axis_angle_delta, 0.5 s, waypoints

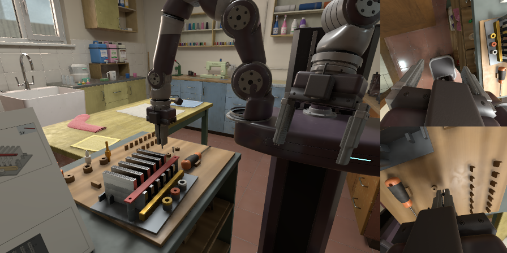R 100 -478 66, 0 0 -100, -5 -100 0, 8. L 288 -40 214, 27 -11 -96, -40 -92 -1, 94. Base. Camera 678 -71 365, -84 -43 -33, -46 89 1

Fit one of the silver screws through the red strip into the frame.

right position: 6.1 6.9 5.3; rotation: 0.02 -0.02 -1.00 5.7; gripper: 0.0
left position: 0.0 0.1 0.0; rotation: -0.72 0.68 -0.14 0.1
base: 0.0 0.0 0.0
